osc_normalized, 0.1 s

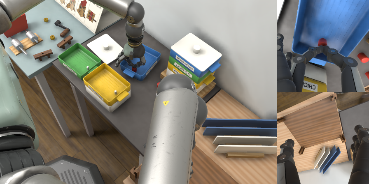R 449 -292 301, 0 0 -100, 0 100 0, 126, tips 0 -75 145, 23 74 147, 0 74 147, -23 74 147. L 587 209 56, 0 0 -100, 71 -70 0, 0, tips 0 7 143, 23 -86 141, 0 -3 145, -23 -79 145. Base. Camera 217 -479 1028, 27 47 -84, 88 -47 2

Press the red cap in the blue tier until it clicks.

[0.000, 0.000, 0.000, 0.000, 0.000, 0.000, -1.00, 0.000, 0.000, 0.000, 0.000, 0.000, 0.000, 0.000, 0.000, 0.000, 0.000, 0.000, 0.000, -0.002, 0.000, 0.009, 0.000, 0.000, 0.000, 1.00, 0.000, 0.074, 0.050, 0.000, -0.042, -0.032, 0.000, -0.113, 0.096, 0.000, -0.055, -0.035, 0.000, 0.000, 0.000]
